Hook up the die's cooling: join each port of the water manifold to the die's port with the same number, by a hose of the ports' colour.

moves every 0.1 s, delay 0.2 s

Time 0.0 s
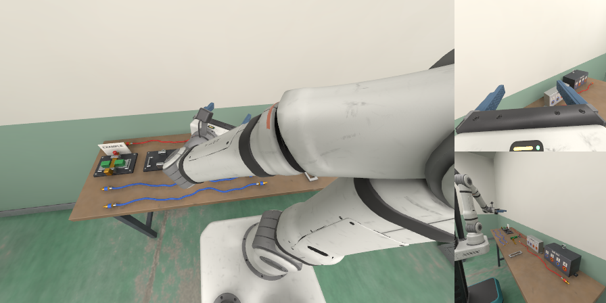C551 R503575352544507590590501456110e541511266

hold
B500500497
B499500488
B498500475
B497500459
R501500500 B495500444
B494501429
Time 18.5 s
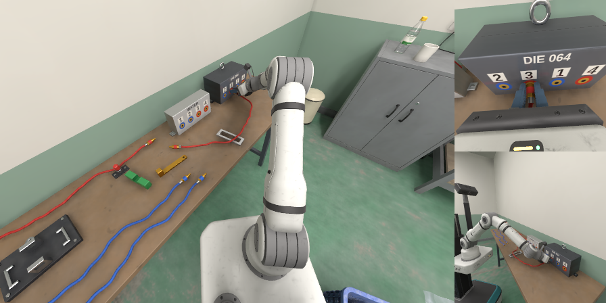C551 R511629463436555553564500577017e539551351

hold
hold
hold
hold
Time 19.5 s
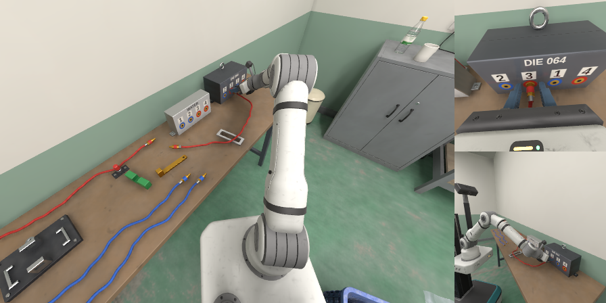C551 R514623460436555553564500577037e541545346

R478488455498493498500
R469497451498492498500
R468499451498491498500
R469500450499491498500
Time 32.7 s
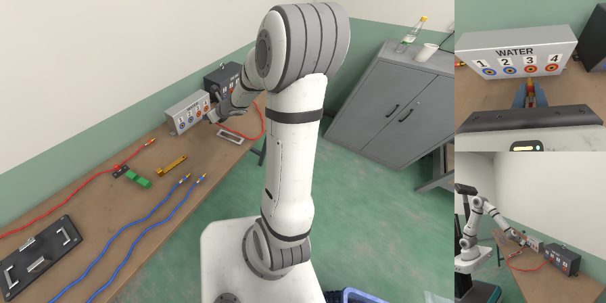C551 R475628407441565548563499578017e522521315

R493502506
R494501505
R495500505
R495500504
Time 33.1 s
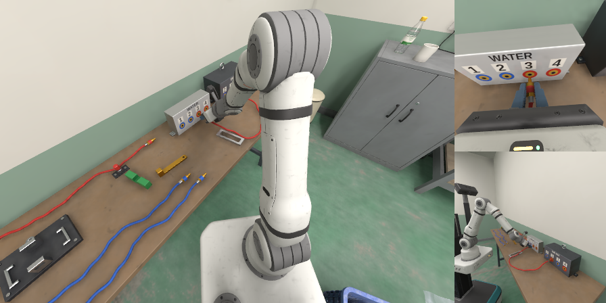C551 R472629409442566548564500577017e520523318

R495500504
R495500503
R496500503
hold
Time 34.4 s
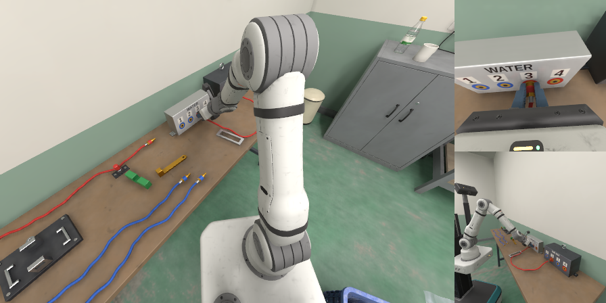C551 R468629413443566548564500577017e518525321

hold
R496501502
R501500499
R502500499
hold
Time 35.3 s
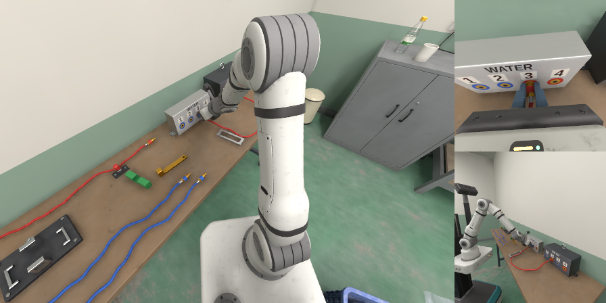C551 R469629412442566548564500577019e519525320

hold
R500500500
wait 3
R504491497
R508481493
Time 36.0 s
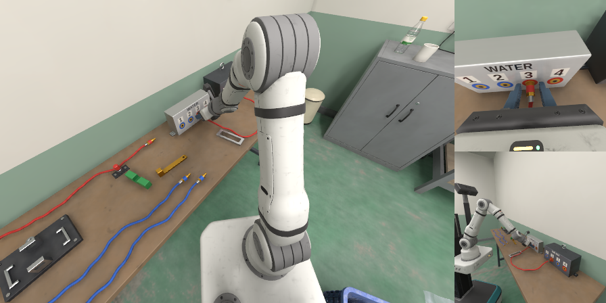C551 R469629412442566548564500577037e519524320

R513471489
R515467486500501500500
R514473479499506499500
R510483472498511498500
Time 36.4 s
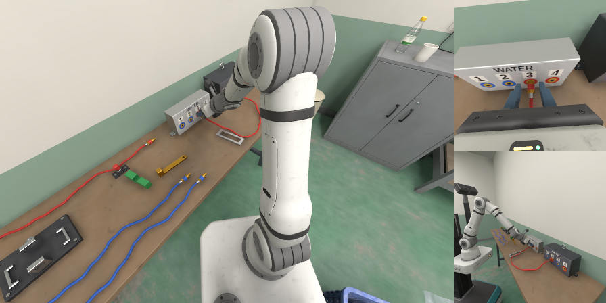C551 R474619408442566548564500577037e523519310

R505492468497514497500
R503498467497516497503
R501499466497516498500
R500499466497515498500
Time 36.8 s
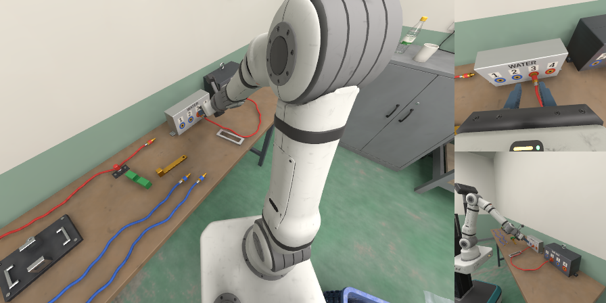C551 R476614395455569556578500563037e525514293

R496500470498514498500
R492500474499513498500
R490501475499512498500
R482501472498514497500
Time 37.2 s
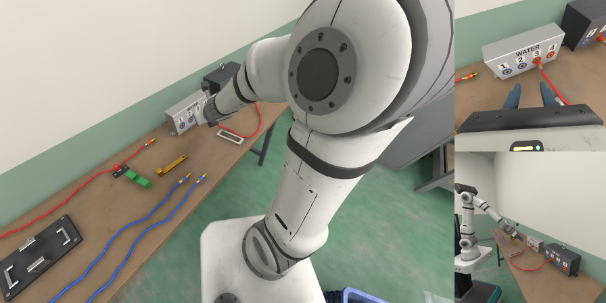C551 R475613384468571562588499547040e526512282

R473501469499517497500
R465502471500518497500
R463502475501519497500
R462502479501519497500
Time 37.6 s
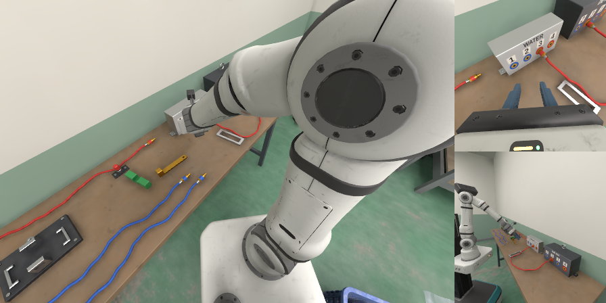C551 R466613372485573567597496526040e523512280

R461503482502519497500
R462503486503519497500
R463504489504518498500
R463505491504518499500
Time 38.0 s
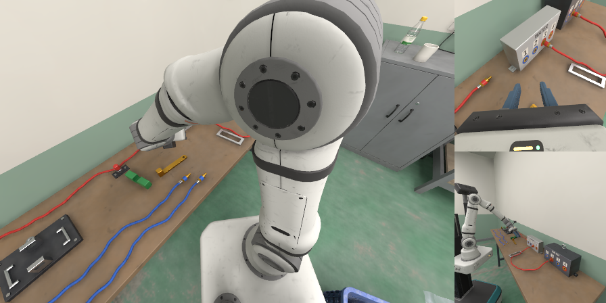C551 R449614364508571570600491497040e505516286

R463506493504519499500
R461507496504519500500
R461508498505518501500
R461508499505518502500
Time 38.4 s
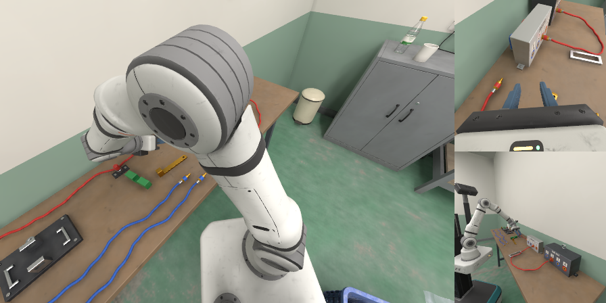C551 R430617360532566568593490466040e483526290

R461509500505517503500
R467509501504514504500
R475508501503511504500
R485509502502507503500
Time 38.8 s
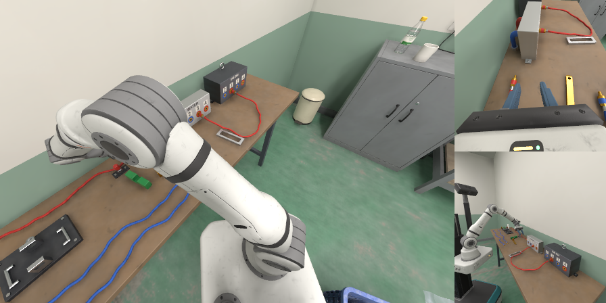C551 R416620360545562564583496445040e465540294

R492511503501504501500
R497507502
hold
R501500500
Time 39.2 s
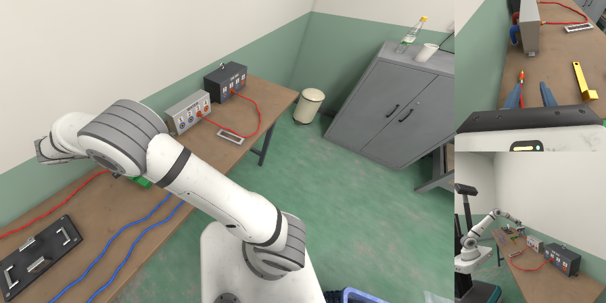C551 R410625362549562561578500437040e460546296

hold
hold
hold
R503504511501498500500
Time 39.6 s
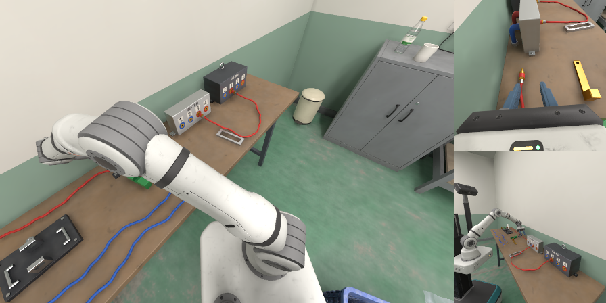C551 R410625362549562561578500437040e460546296

R506509524501495500500
R509513532500494500500
R509514532500493500500
R507513525501495500500
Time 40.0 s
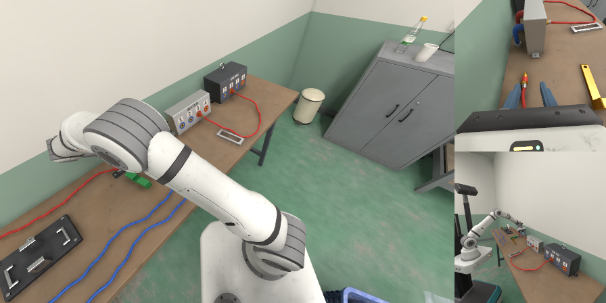C551 R412628370546562564581500442040e461546300

R504511516501497500497
R503510509500498500500
R502510506500498500496
R501511504500499501500
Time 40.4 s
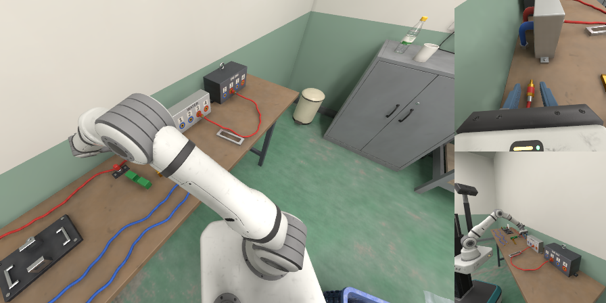C551 R415634378542561567584500446037e462547304

R501511502
R501507501
hold
hold
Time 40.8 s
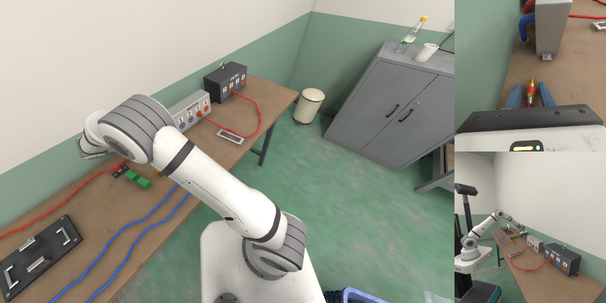C551 R416637379541562567585501447036e461549305

R500501500500500500464
hold
hold
hold
hold
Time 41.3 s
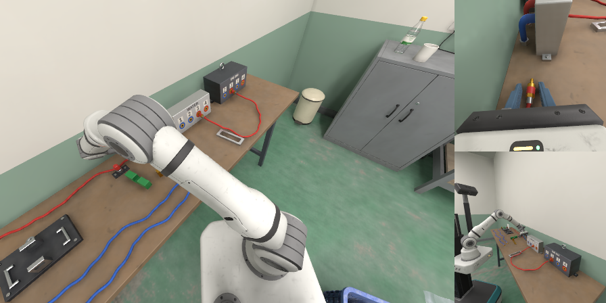C551 R416637379542561567585500447025e461549305

R500501501
hold
hold
R501487501
R502472501500501501500
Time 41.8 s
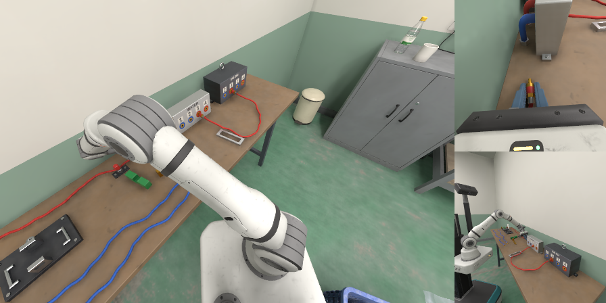C551 R416637379541561567585501447017e461549305

R506458503501504503500
R511452506503507505500
R515450509504509507500
R517449509504510508500
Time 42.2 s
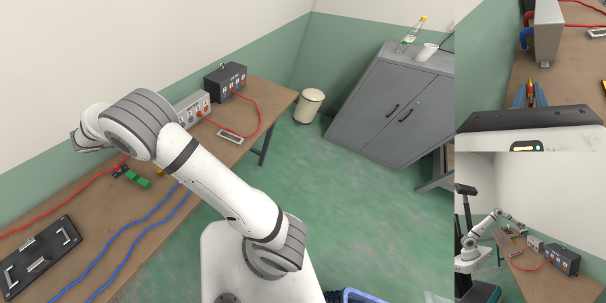C551 R417625380542562566583504444017e467542303

R518449510504511509500
R518449511505512510500
R518449511505512511500
R518450510505511511500
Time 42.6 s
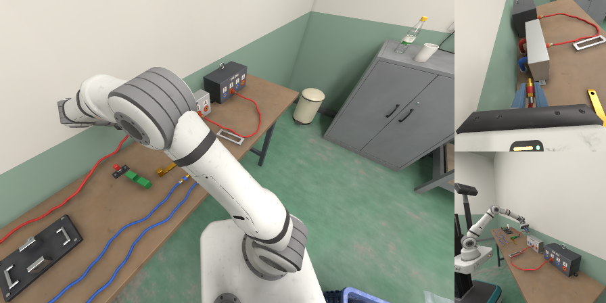C551 R424603384544563564572518433017e476534302

R518450510505511511500
R518450511505511511500
R519451512506511511500
R520452513506510511500
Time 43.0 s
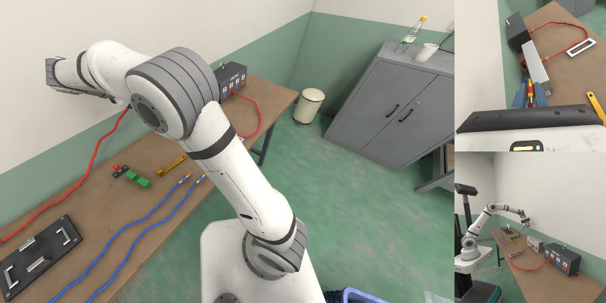C551 R432581389544566561555534424017e485528302

R522453515506508510500
R526455517507506509500
R529458519508504508500
R532460521508502506500
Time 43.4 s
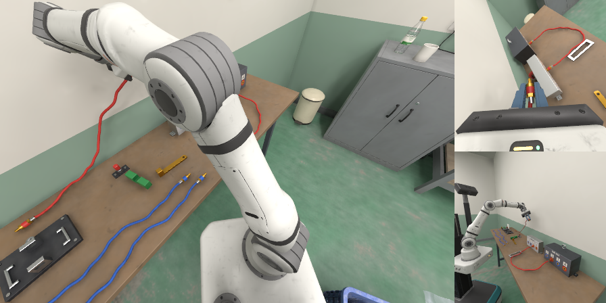C551 R441561395542567561538548421017e492524301

R535464524509499503500
R538469526509497500500
R540473528509495497500
R542478529509493494500
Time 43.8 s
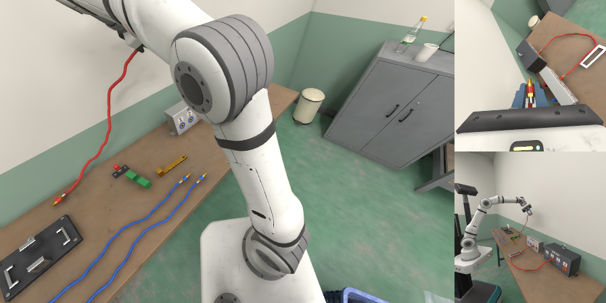C551 R456545404538561569534560428017e502520299

R543483530509491491500
R544487529509490489500
R542492529507490487500
R540497527506489486500
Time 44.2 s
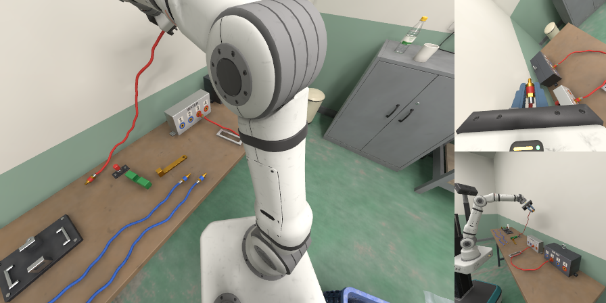C551 R474536416536548580548564440017e513516295

R538500526504489485500
R537501524504489485500
R536502525503490485500
R536503524503490485500
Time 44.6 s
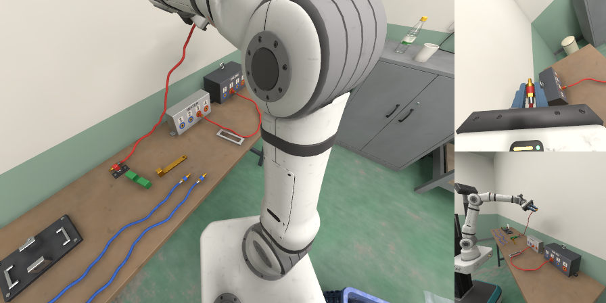C551 R494535429530534589572554456017e520514293

R535503524502489485500
R535503524501489485500
R534505524501490485500
R532508523501489485500
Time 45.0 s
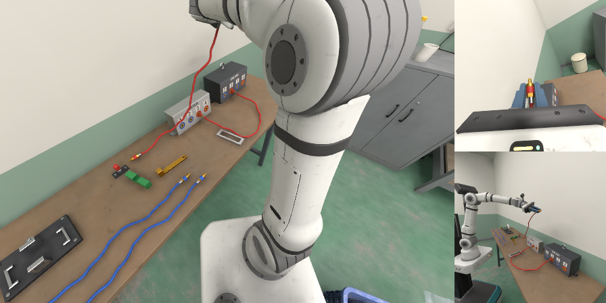C551 R507536438523526594586539468017e524514294

R531510522500489485500
R530512522499489486500
R527516523498488486500
R525518522497488486500
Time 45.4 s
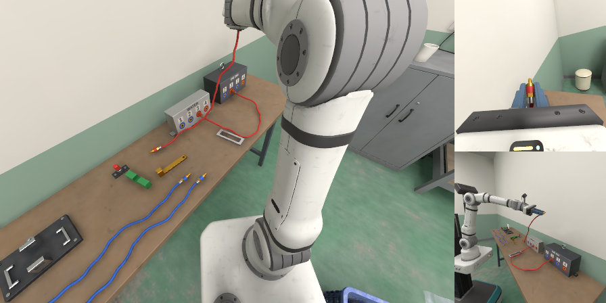C551 R523541448511523597598516485017e528515299

R523521521497488487500
R522523520497487487500
R520527520496486487500
R517531519496486488500
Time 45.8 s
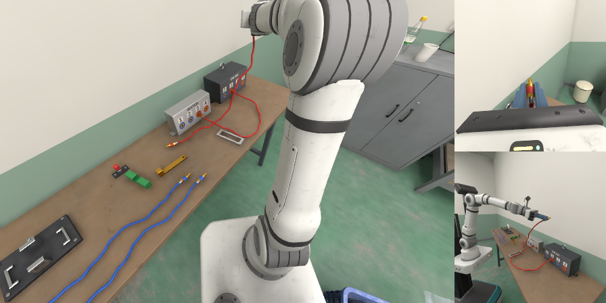C551 R532549456499527596600499501017e532518308

R514534518495486489500
R512537518495485490500
R510541517494484491500
R507545516494484491500
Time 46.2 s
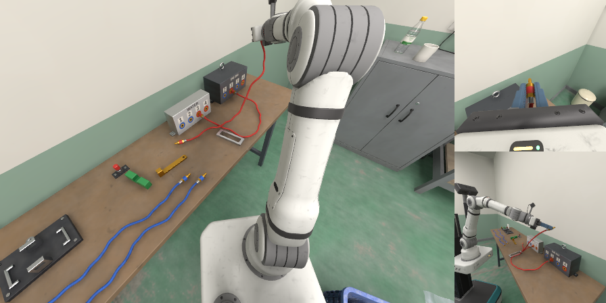C551 R539563464484535592596483523017e538524320

R503549514494484492500
R500551513494484493500
R498554512493484494500
R496555511493484494500
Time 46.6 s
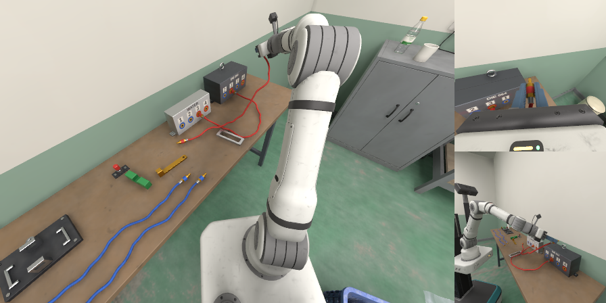C551 R542583470468546583585475547017e544534334

R496555510494484494500
R495553509495485495500
R495546508497489497500
R494538507498493498500
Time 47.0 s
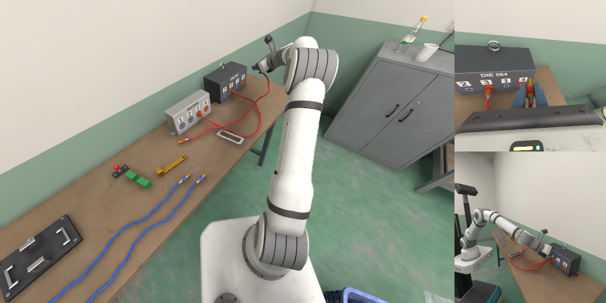C551 R540610475453558567567474570017e548549348

R493531506499496499500
R493526506
R494517505
R495508504
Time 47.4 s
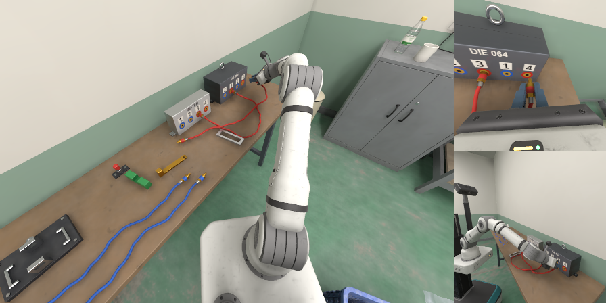C551 R538623478449560562561475575017e549559355

R497502502
hold
hold
hold
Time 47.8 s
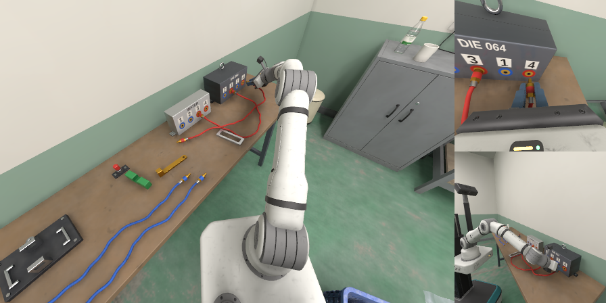C551 R536626479449559562562475575017e548561356

hold
hold
hold
hold
hold
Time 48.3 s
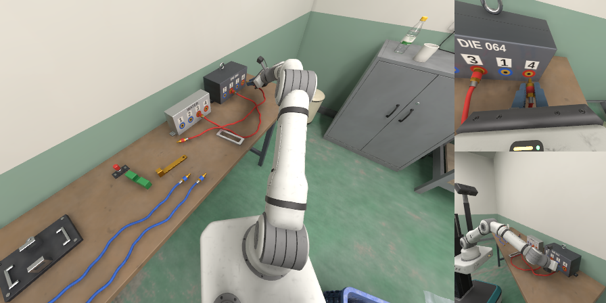C551 R536626479449559562562475575017e548561356

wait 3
R496505503500499500500
R492510507
R491511508
R493506507
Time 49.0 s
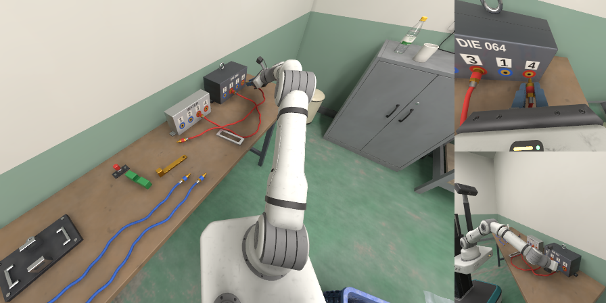C551 R534629481449560562561475575017e547563357

R494501505
R494500505
R494499504
R494499504
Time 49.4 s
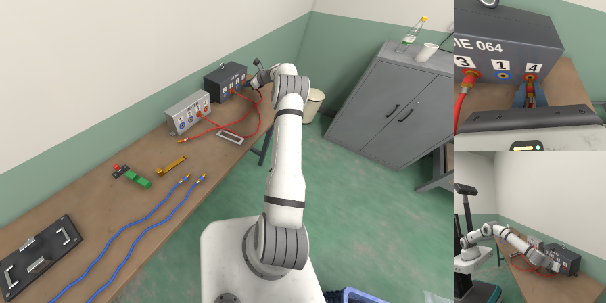C551 R532630483449560562561475575017e546566359

R495500503
hold
hold
R494500504
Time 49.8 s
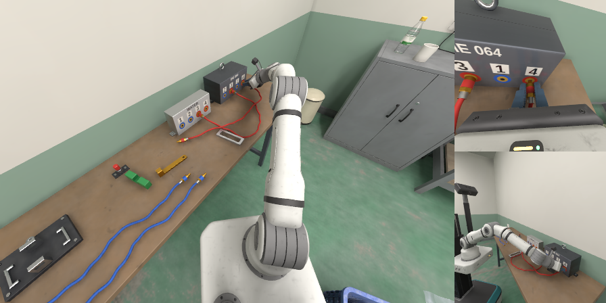C551 R531630484449560562561475575017e545567360

R492501506
R490501507
R488501508
R486501510
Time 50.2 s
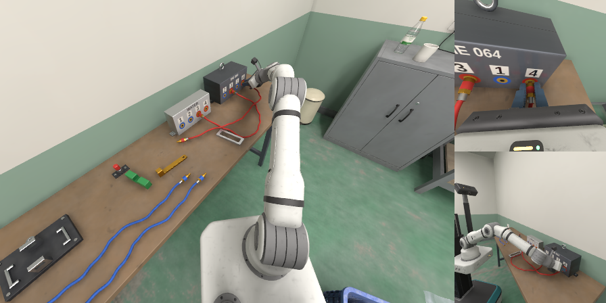C551 R530630485449560561561475575017e545568361

R484501511
hold
hold
R485501511
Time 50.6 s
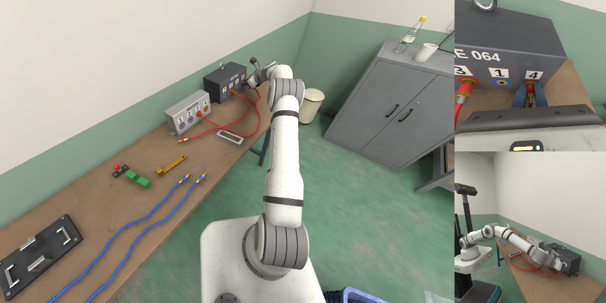C551 R529630486450561561561475575017e544569362

R484501511
hold
hold
R488501508
R493501505
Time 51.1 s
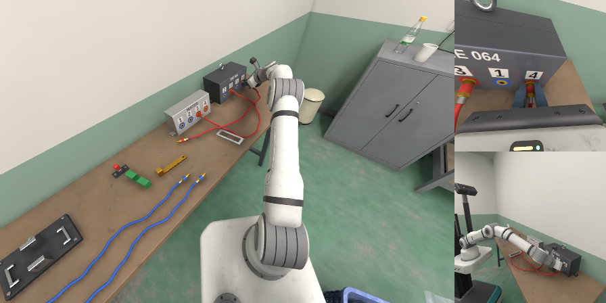C551 R529630486450561561561475575017e544569362

R497501502
R501501499
R502501499
hold
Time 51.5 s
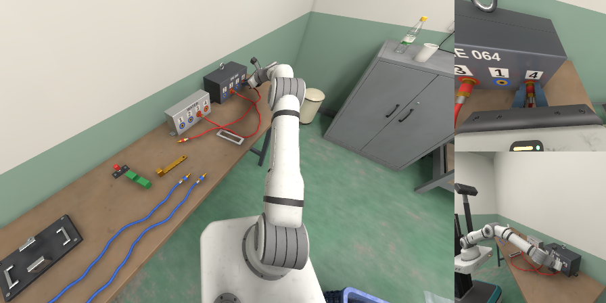C551 R530630485449560562561475575017e545568361

hold
R502501499500500500520
R501501499
hold
R500499500
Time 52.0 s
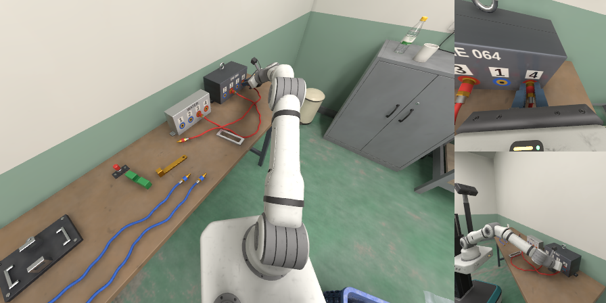C551 R530631485448559562561475575025e545568361

hold
hold
hold
hold
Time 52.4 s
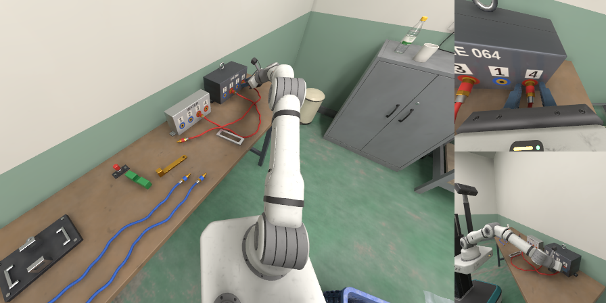C551 R530630485448559562561475575037e545568361

hold
R499500500500500500463
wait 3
R500499500
hold
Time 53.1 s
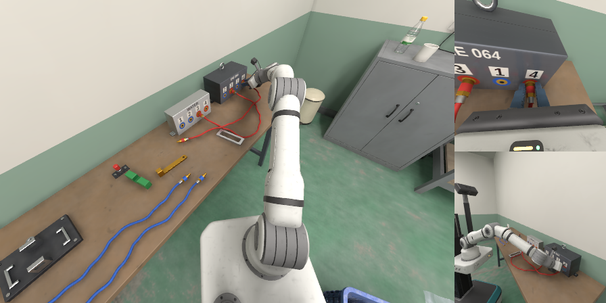C551 R530631485449559562561475575017e545568361

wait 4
R500498500
hold
hold
R497498502
R494498505
R490498507
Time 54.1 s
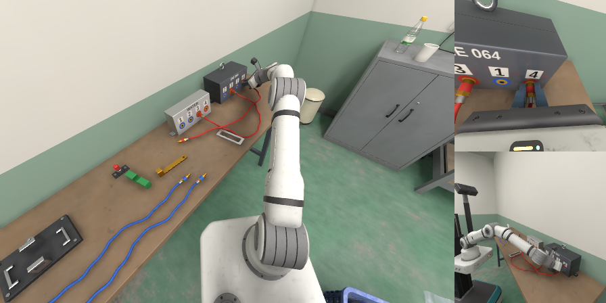C551 R530630485449560562561475575017e545568361

R488498509
R487498510
hold
hold
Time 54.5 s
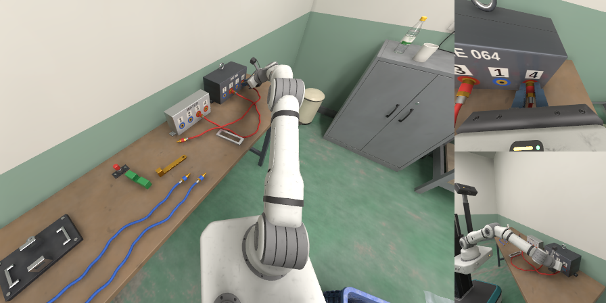C551 R529630486449561561561476575017e544569362

R491498507
R494498504
R498498501
R501498499
